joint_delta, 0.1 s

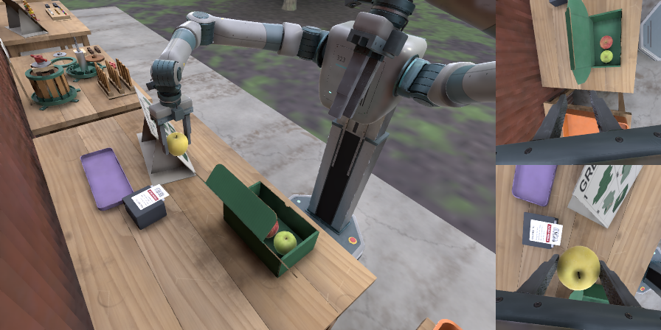R joints 99 41 -103 84 -83 84 -48, 688 -293 269, 0 0 -100, -100 0 0, 78. L joints 126 41 -86 105 105 -100 -24, 576 203 588, 35 0 -94, -94 1 -35, 46. Torso joints 776. Base. Camera 1068 424 868, -54 -53 -66, -72 69 5

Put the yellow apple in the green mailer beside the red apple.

R499498500494501500496494 L498498499497498501498500 B468542483
